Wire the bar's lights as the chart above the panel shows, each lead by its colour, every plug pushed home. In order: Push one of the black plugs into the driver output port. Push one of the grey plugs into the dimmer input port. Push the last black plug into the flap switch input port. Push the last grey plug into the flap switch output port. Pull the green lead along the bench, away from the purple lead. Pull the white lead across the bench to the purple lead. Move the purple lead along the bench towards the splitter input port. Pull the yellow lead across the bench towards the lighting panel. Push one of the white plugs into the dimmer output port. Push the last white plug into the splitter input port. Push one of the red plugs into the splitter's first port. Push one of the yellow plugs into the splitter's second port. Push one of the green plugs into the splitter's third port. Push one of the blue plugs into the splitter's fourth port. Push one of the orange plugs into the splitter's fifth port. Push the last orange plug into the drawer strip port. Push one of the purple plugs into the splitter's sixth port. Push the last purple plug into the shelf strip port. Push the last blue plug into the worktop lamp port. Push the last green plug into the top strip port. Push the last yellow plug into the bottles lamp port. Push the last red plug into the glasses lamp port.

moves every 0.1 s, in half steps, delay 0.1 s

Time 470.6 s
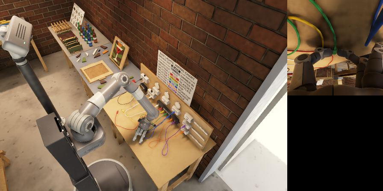C548 R492863464454589496489491401009t500482658i530621661m500514660r470621660e464724482

Rt500500499m500498499
Rt500505496i500501499m500490494r500501499
Rt500504497i500499501m500492495r500499501
Rt500504498i500499501m500495498r500498501
hold
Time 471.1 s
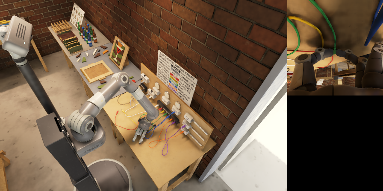C548 R492863464454589497489491401006t500483658i530619662m500512659r470619662e464724482

Ri500499501m500494497r500499501
Rt500505498i500497502m500492497r500493505
R498500499i500496503m500492496
R498484499t500506497i500496503m500491495
